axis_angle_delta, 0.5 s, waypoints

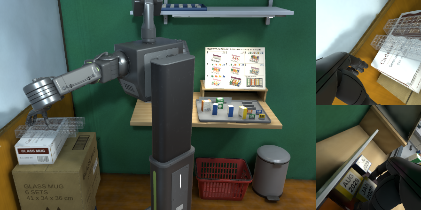R 504 -544 81, 5 9 -99, -63 -77 -10, 26, tips 13 13 104, 13 64 105, 5 38 53, -8 36 47, -18 35 43. L 342 430 181, 0 0 -100, -90 -43 0, 81, tips 13 10 103, 18 -89 104, 3 -90 105, -11 -90 102, -24 -88 86. Base. Camera -922 800 802, 69 -60 -40, -66 -75 0

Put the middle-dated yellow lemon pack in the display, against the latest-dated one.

right position: 0.0 0.0 -0.3; rotation: -0.97 -0.20 0.16 0.5; gripper: 2.6; thumb: 0.0 -0.1 0.0; index: 0.0 0.1 0.0; ring: 0.0 0.0 0.0; little: 0.0 -0.1 0.1
left position: 0.0 0.0 0.0; rotation: 0.99 -0.11 0.08 0.1
base: 0.0 0.0 0.0
